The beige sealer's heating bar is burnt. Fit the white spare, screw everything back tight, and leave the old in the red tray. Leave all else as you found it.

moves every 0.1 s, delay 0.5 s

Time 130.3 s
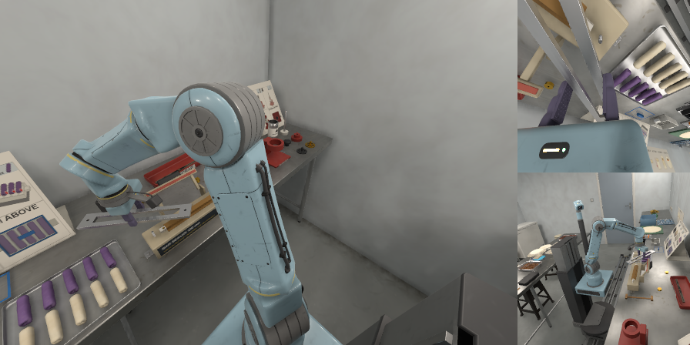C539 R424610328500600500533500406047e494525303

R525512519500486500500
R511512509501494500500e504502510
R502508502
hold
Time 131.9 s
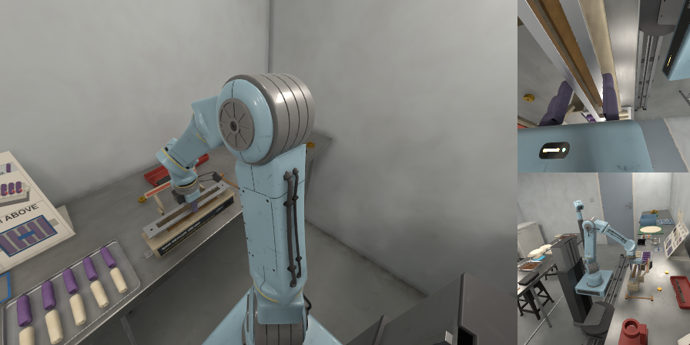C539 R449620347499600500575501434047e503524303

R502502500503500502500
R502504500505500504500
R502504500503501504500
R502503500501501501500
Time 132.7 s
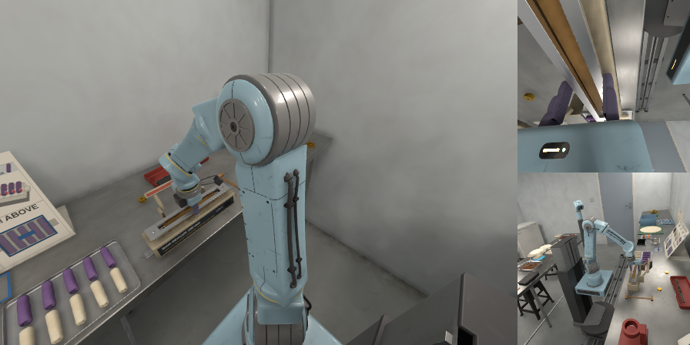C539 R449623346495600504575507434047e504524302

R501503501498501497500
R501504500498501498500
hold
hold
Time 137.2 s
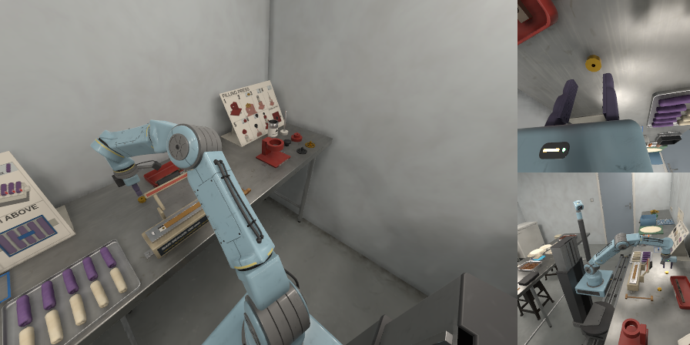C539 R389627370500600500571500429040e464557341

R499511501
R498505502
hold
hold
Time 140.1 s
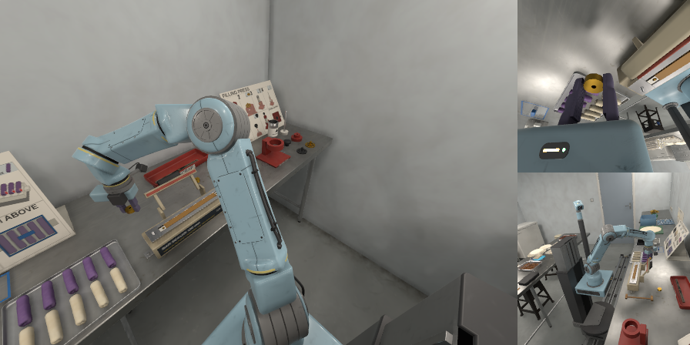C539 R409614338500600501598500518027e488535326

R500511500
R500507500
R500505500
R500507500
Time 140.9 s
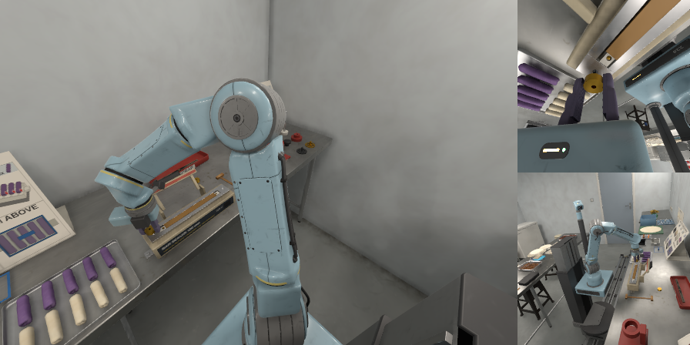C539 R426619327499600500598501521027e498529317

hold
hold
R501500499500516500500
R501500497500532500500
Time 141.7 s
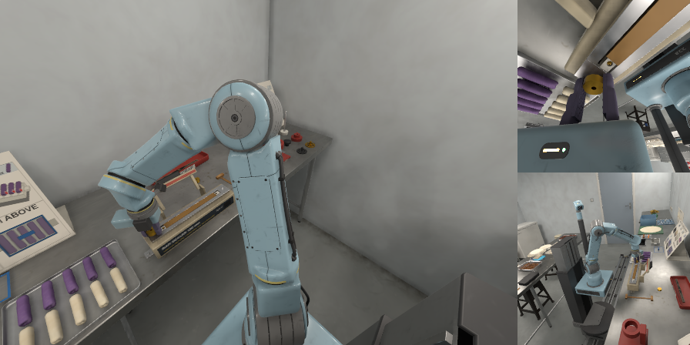C539 R426622326499600500599501512025e497530317

R497499496500554500500
R496499497500553500500
R495499498500555500500
R495498499500556500500
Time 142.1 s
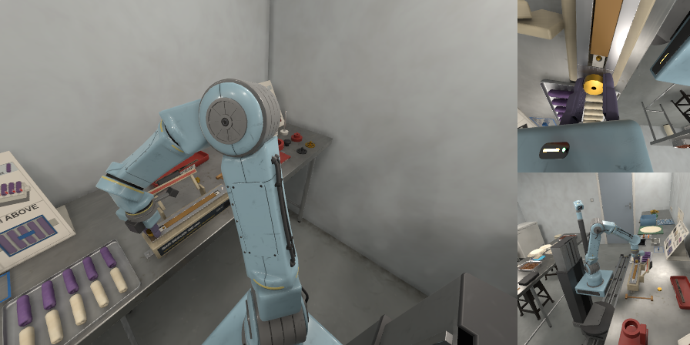C539 R426622324500600500583500445025e494527310

R495498500500555500500
R495498501500554500500
R495498502500554500500
R496498503500555500500
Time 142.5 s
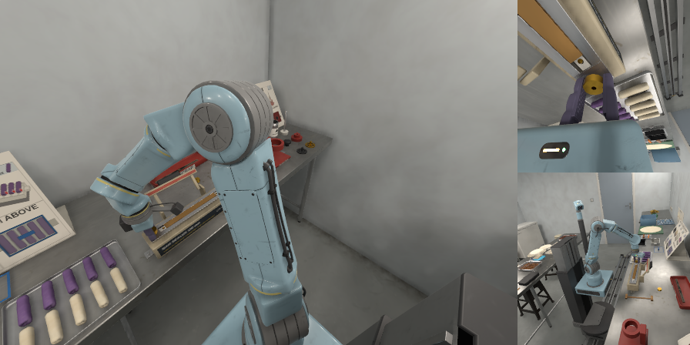C539 R424622323500600500529500404025e491527306

R496498504500555500500
R497498505500555500500e497501498
R498498505500555500500e498500498
R499498505500554500500e498500496
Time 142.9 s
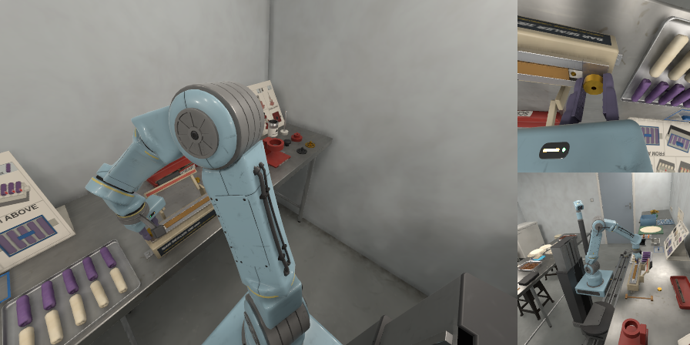C539 R421622323500600500451500413025e488527304

R500498505500553500500e498499495
R501497505500554501500e499499495
R502497505500554501500
R503497504500553500500
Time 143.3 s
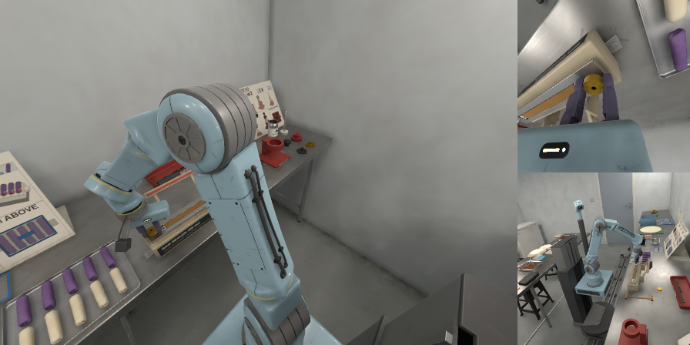C539 R420622326500600499401500485025e486527303

R504497504500554500500
R504497503500553501500
R505497502500553501500
R505497501500552500500
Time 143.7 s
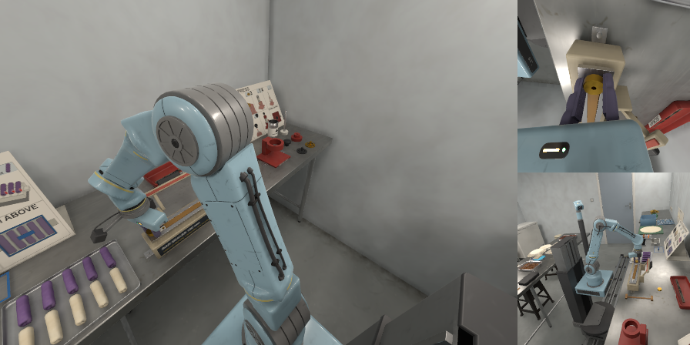C539 R421622328500600499420500560025e485527301

R504497500500545500500
R503497500500534501510
R502497500500520501500
R501499500
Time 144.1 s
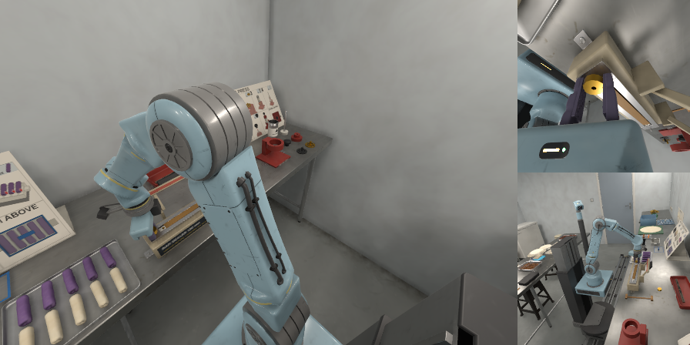C539 R423622329500600500488500599025e485526298

hold
hold
R500500500
hold
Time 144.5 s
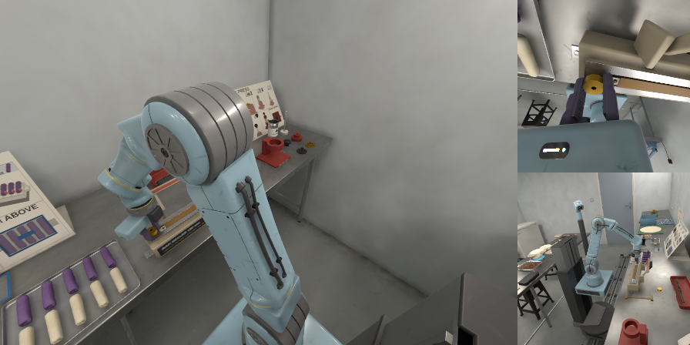C539 R424622329500600500537500593032e485526296

hold
R499500502500485500500
R497500504500468500500
R495500503500456499500
R493500501501450499500
R492500498500447500500
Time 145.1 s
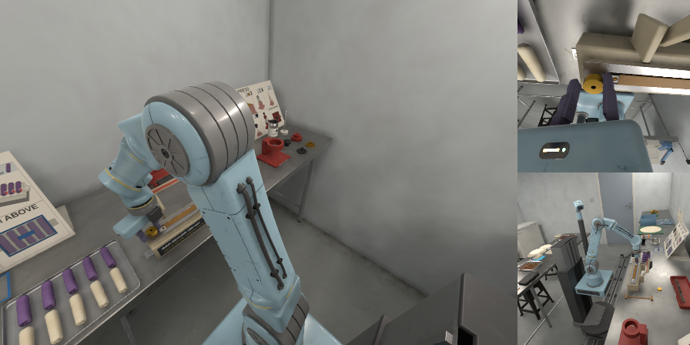C539 R424622329500600500537500593035e485526296

R493500497500446500500
R493500496500445500500e501502509
R494500494500445500500e501502509
R496500493501445500500e502501507
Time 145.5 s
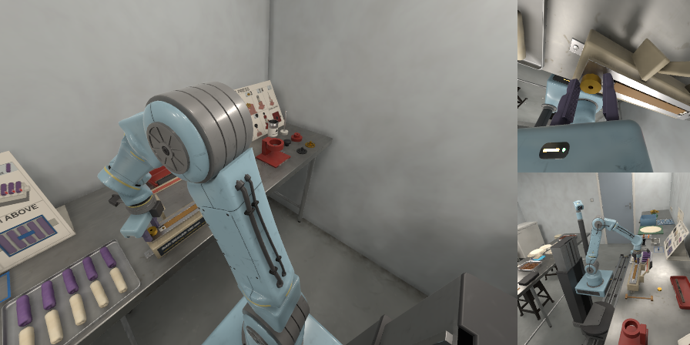C539 R422622330500600500481500598035e484526298

R497500492501444500500
R499500492500445499500
R501501492500446499500
R503501492500447500500
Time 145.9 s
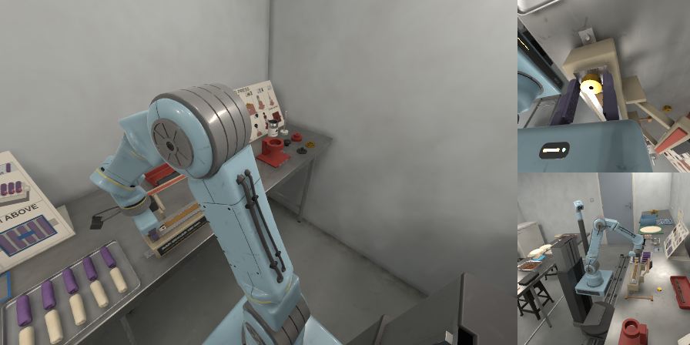C539 R419622328500600499410500544035e484527301

R504500494500447500500
R505500494500447500500
R506500495500446500500
R507500496501447500500
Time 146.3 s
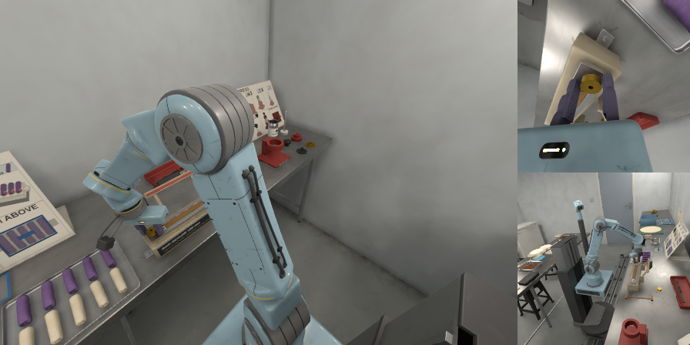C539 R419622325500600500406500465035e485527303

R507500498501447499500e508500505
R507500499500449499500e508500507
R508501501500449500500e508500507
R507500502500449500500
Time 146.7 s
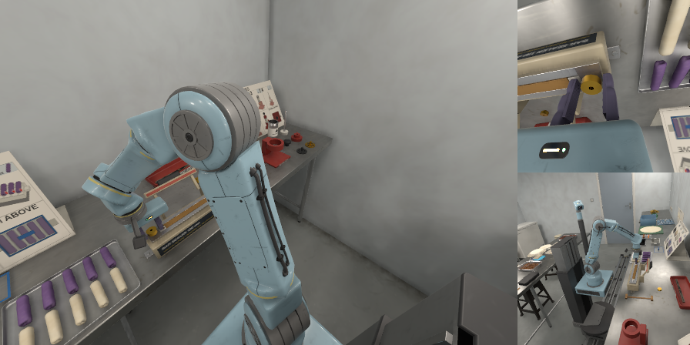C539 R421622322500600499451500413035e488527304

R507500504500449499500
R506500505500448499500
R505500505499447500500
R503501507499447500500
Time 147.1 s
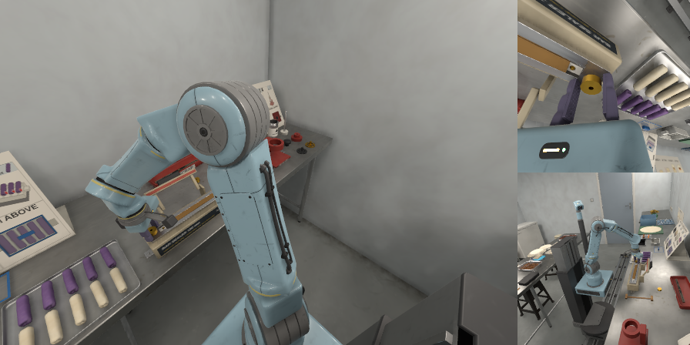C539 R425622322500600500536500407035e492527306

R502501508500448500500e508506519
R500500506500456500500e506507519
R498500504500466500465
R497500502500481500500
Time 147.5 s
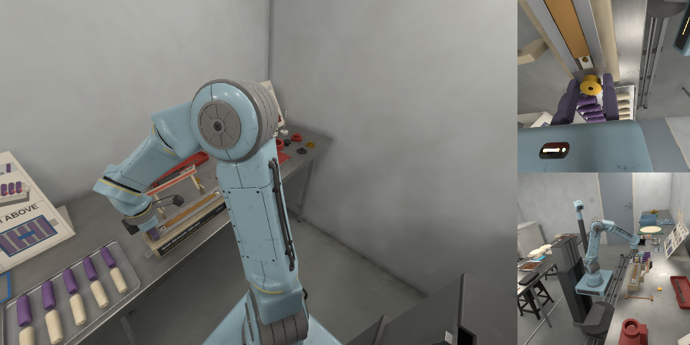C539 R427622324500600500592500460035e495527310

R498500501500493500500
hold
hold
hold
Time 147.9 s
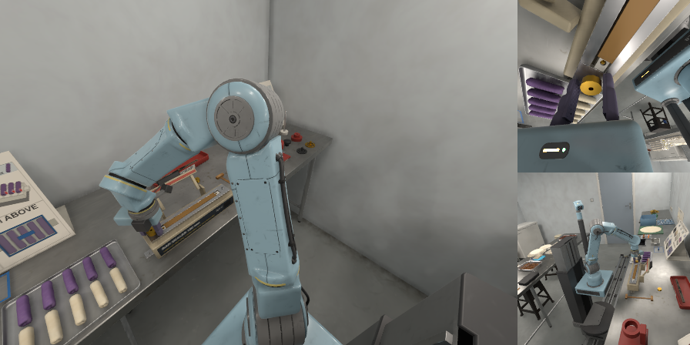C539 R427622327500600500599500514032e497529317

R500500500500501500500
R500500499500513500500
R500500497500528500500
R500500496500541500500
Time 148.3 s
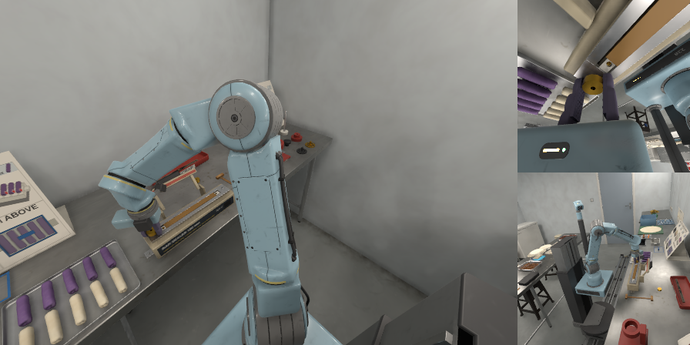C539 R426622327500600500598500521027e497530318

R499500495500550500500
R498499495500553500500
R497499496500553500500
R496499496500553501500
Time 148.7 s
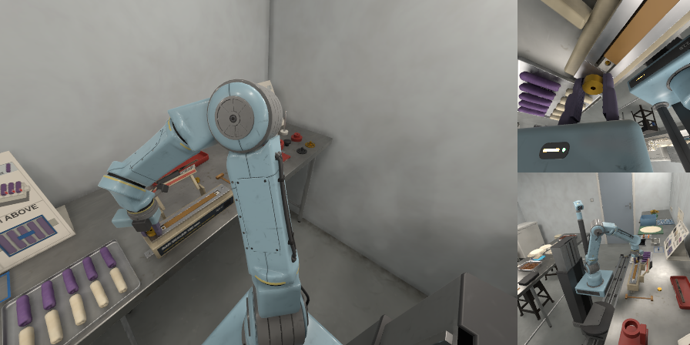C539 R426622326500600500600500501027e496529316

R496499497501552501500
R495499498501553500500
R495499499500554500500
R495499500500554500500
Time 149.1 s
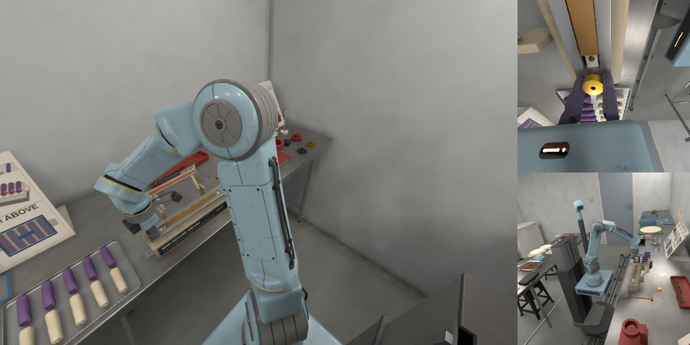C539 R425622324500600500566500424027e493527309

R495498502500553500500
R495498503500554500500
R496498504500554500500
R497498504500554500500
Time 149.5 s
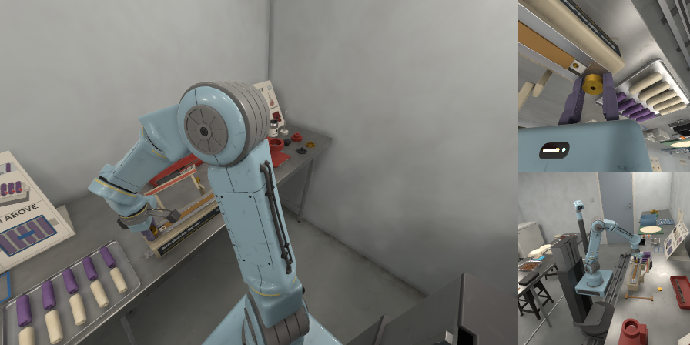C539 R423622323500600500492500400027e490527305

R498498505500554500500
R498498505500554500500e497500499
R500498506500554500500
R501498506500554500500
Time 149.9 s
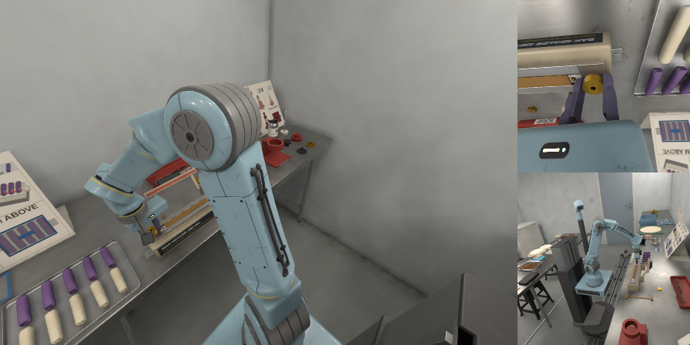C539 R421622324500600499423500436027e487527303

R502498506500555500500
R503498505500554501500
R504498504500553500500
R504498503500553500500
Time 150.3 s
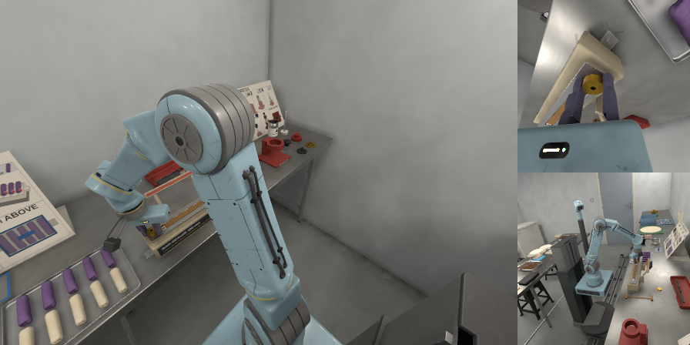C539 R420622327500600500401500512027e485527302

R505498503500553500500
R505498502500553500500
R505498501500552501500
R505498500500545501500
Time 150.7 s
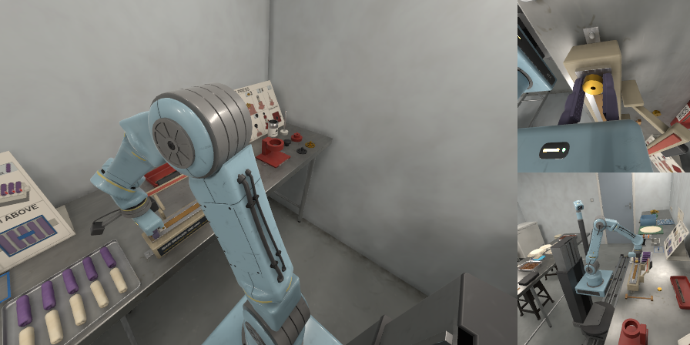C539 R421622329500600500433500574027e484527300

R503498499500536500510
R502497500500521500508
R500498500500508501500
hold
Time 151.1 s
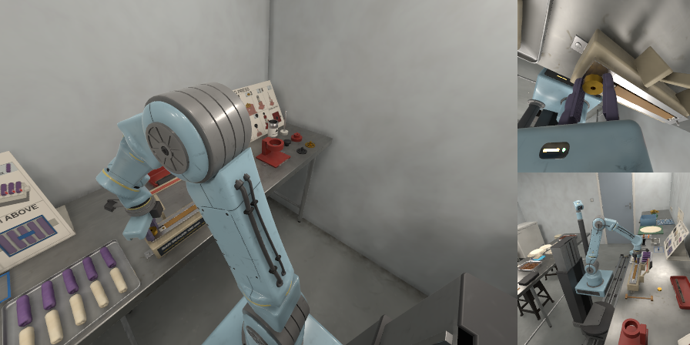C539 R423623329500600500505500600027e484526297

hold
hold
R499500502500485499500
R497500504500468499500
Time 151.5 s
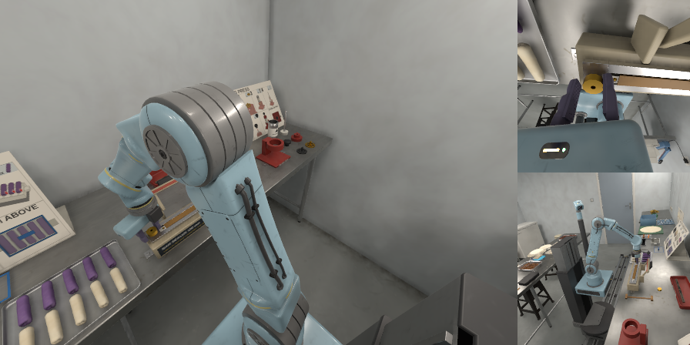C539 R424622329500600500539500592035e485526295

R495500503500456500500
R494500501500451500500e500502510
R492500498500447500500
R492501497500446500500
R493500495500446500500
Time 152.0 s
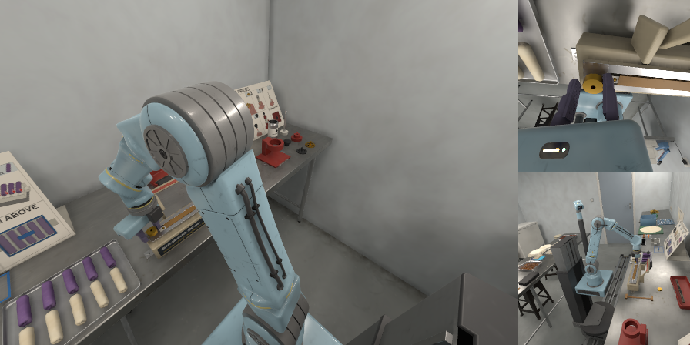C539 R424622330500600500517500599035e485526296

R495500495501445499500
R496500493501445499500
R497500492500444500500
R499500492500445500500
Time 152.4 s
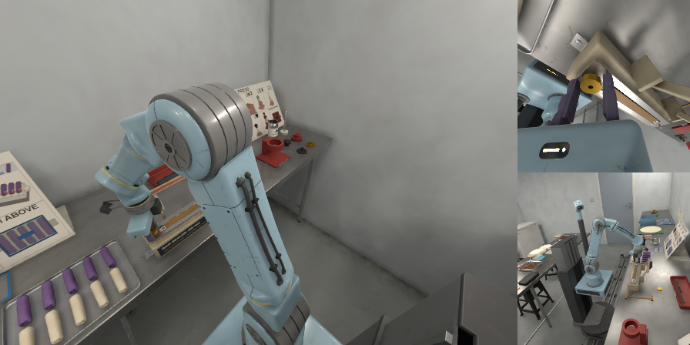C539 R421622330500600500444500583035e484527300

R501500492500445500500e505500506
R502500492500446499500e506500506
R504501494500447499500e506500504
R505501494500447500500e507499502
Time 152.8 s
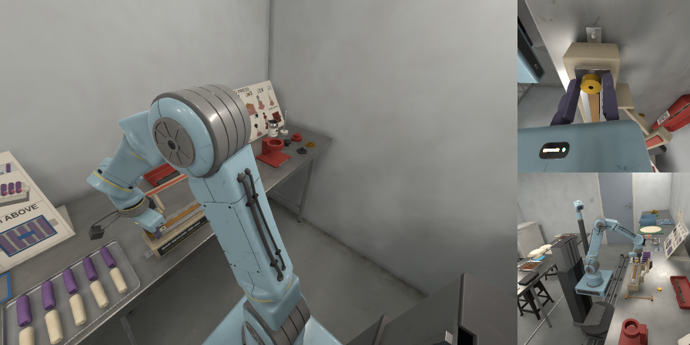C539 R419622327500600500401500515035e484527302

R506500495500446500500e508499502
R507500496500446500500e508499503
R507500497500449500500e508499503
R508500499500449500500e508499504
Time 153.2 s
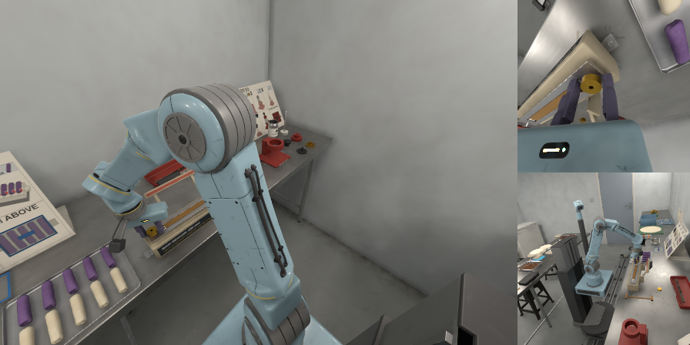C539 R420622324500600500421500439035e487527304

R508500501500448500500
R507501503500448500500
R506500503500449500500
R506500504500449499500
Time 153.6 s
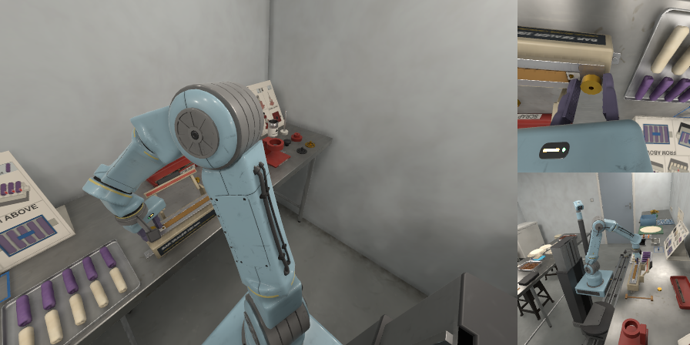C539 R422622322500600500479500402035e490527305

R505500506500448499500e508503514
R503501507500447500500e508504518
R502501508500448500500e508505518
R500500506500455500500e505506517
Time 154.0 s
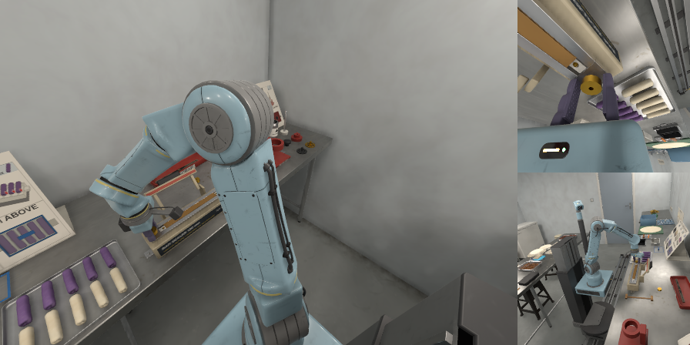C539 R426622323500600500561500421035e493527307

R497500504499467500465
R497500502500480500500
hold
R500500500500499500500
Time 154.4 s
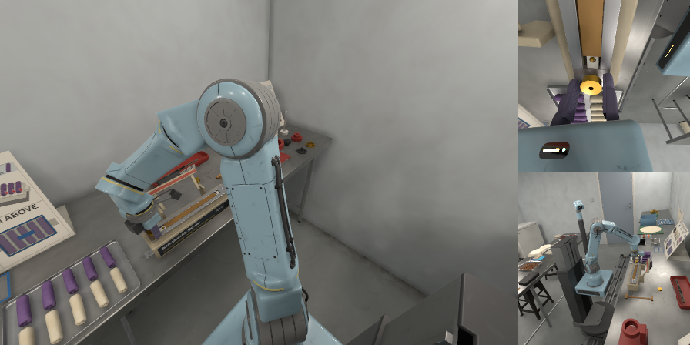C539 R427622326500600501599500488035e496528314

R500500500
hold
R500500500500501500500
R500500499500513500500
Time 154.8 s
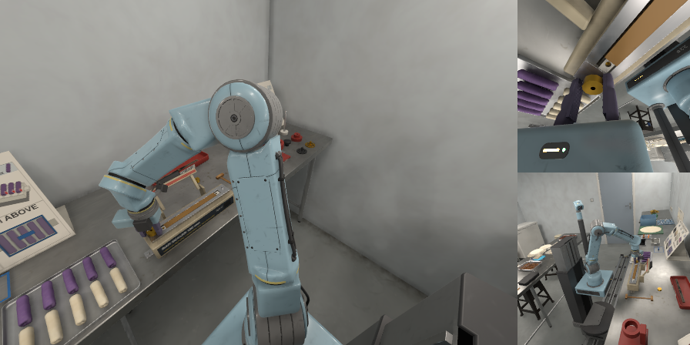C539 R426622327500600500598500521027e497530318

R500500497500528500500
R500500495500541500500
R499499495500549500500
R498499495501553500500
